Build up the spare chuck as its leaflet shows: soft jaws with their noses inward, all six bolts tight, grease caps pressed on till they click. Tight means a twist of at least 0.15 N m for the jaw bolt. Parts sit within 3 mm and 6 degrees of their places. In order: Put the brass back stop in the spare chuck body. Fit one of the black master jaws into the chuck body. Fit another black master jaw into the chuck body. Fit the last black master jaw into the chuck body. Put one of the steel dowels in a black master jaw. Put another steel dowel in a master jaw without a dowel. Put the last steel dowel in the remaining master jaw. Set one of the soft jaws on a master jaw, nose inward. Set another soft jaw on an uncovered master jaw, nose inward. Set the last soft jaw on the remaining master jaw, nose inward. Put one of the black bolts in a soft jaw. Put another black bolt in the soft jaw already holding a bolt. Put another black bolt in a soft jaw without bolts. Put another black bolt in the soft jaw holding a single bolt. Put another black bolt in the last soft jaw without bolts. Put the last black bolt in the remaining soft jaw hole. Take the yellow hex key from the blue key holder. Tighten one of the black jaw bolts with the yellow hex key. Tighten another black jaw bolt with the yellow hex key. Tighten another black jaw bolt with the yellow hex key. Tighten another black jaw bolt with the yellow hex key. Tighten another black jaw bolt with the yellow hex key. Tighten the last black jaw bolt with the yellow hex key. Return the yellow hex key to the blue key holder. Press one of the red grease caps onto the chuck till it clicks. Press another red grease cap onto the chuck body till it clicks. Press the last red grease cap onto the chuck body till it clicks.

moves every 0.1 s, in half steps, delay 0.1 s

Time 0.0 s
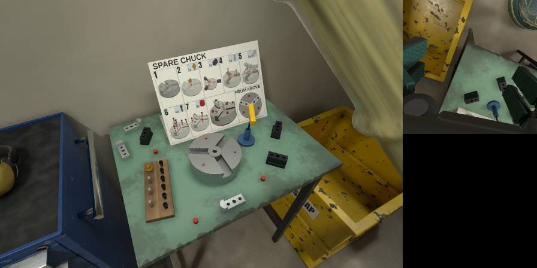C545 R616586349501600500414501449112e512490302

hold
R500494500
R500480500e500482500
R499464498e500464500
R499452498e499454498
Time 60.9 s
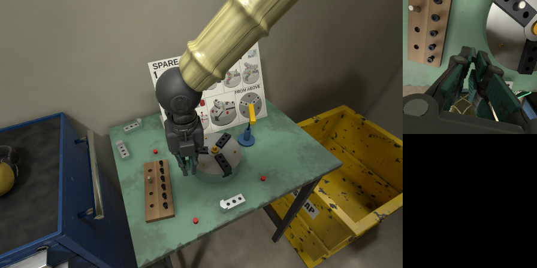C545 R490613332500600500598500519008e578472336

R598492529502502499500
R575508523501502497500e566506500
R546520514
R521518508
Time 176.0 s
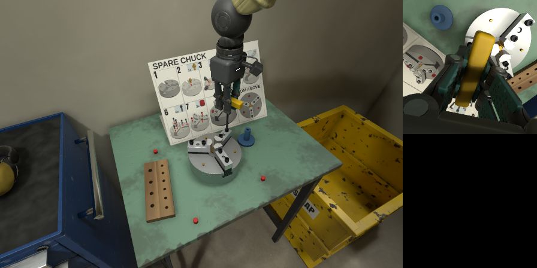C545 R515594371501600498424499435016e587455320

R507500501499616498500
R508500498499616498500
R509500496499616498500e423480452
R508500494499616498500e423484452
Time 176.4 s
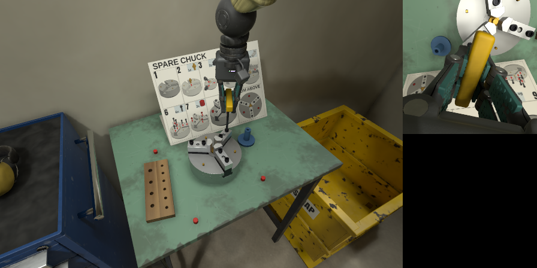C545 R517594371499600498401500517016e571448310

R508500494497616499500
R505500496499582498500
R503500496499536498500
hold
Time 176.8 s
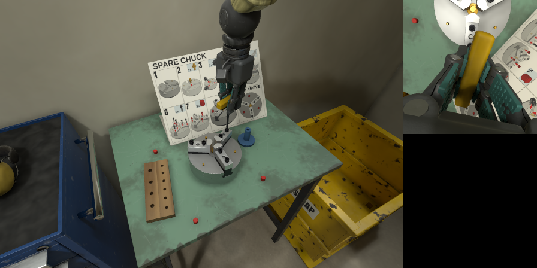C545 R518594371499600498434500575016e557446301

hold
R501490497500488500500
R499480498502474499500
R498476496502458499500
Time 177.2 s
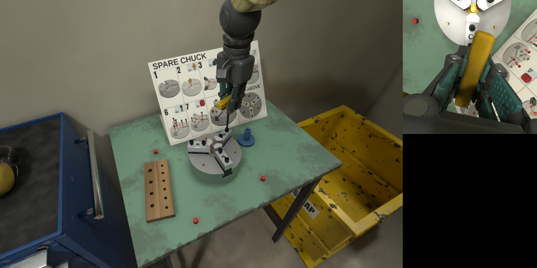C545 R518593371498600499431500572016e557445300

R497482495500444500500
R495490494502420499500
R493494490503396501500e581508537
R494496487503386501500e592516545
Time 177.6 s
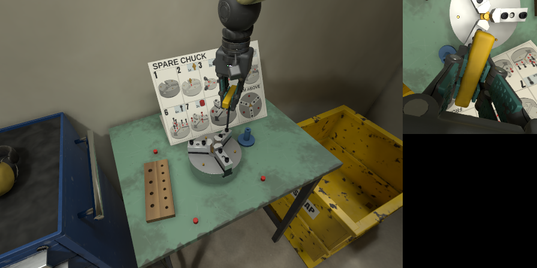C545 R517590370499600499404499529016e566444302

R495496489503386501500e587522545
R494496492503386501500e584528547
R491498491502386499500e579532547
R493498490504386498500e576538549
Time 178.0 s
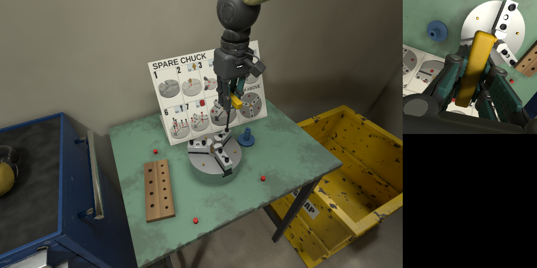C545 R516589367499600499416498446016e585448311

R494498492504386500500e575542547
R496496491503386501500e570546547
R495498489502386499500e566550546
R496498491504386498500e561552545
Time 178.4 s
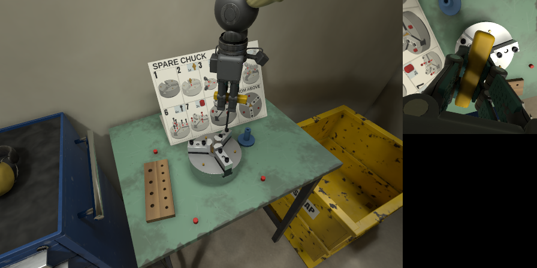C545 R515589365499600500487500401016e601457322

R496500491504386498500e553554542
R495498489504384498500e547554540
R495500489504386498500e541552536
R493500490503386496500e536550534
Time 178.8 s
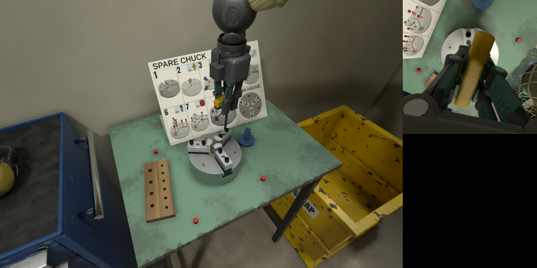C545 R514589363499600501567501426016e613469331

R493500490503384496500e530550532
R493500490503384496500e526546528
R495502489501390497500e523542525
R495506489502412499500e514534520
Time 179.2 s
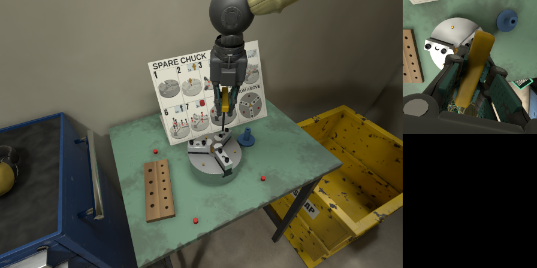C545 R513589361500600501600500504016e619479337

R494510492502438499500e509524515
R497508495500468500500
R499502498500490500500
R499498498500498500500
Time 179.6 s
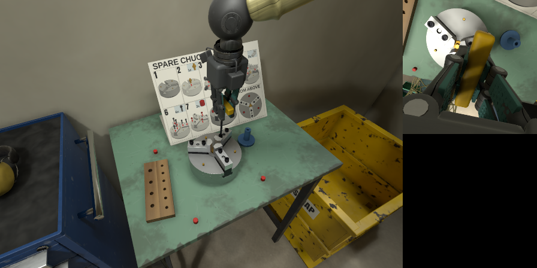C545 R512591360499600501591500542016e622485341

R499498498
hold
R500500500
R500504500
R500508500
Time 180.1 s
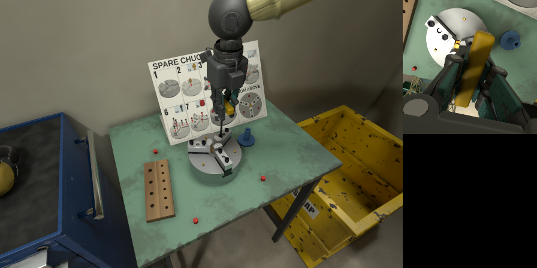C545 R512591360499600501591500542016e622485341

R498510501
R497510499500506500500
R496506497500544500500
R494502496500586500500e470464483
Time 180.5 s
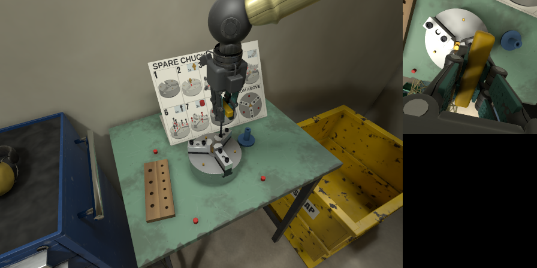C545 R512593360499600501593500536016e621485341

R492498497500604500500
R492500497500606500500
R493500499498610501500e455454475
R494500501498612501500
